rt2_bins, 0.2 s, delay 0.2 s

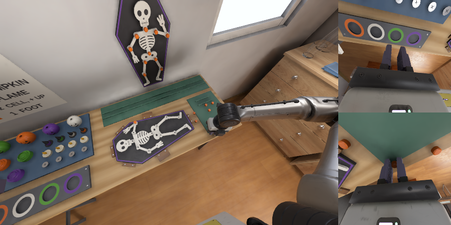R 343 -304 20, 0 0 -100, -33 -94 0, 14. L 358 481 179, 0 0 -100, 9 -100 0, 18. Camera 222 -21 579, 46 -16 -87, -32 -95 0

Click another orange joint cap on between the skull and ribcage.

0 128 129 133 128 128 128 255 128 128 128 128 128 128 207
